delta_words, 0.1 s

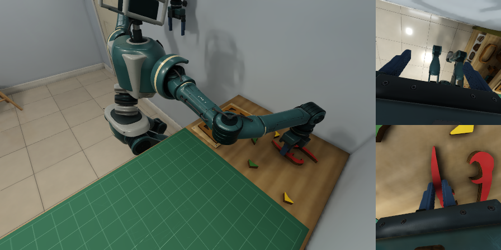R 432 558 430, 2 100 -1, 87 -1 50, 16. L -60 308 1162, 0 100 0, 67 0 -74, 110. Base. Camera 578, 2 70 72, 100 -4 0

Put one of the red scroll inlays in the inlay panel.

R left 5 up 22 away 6 cw 2 close 3 L right 0 B500500500
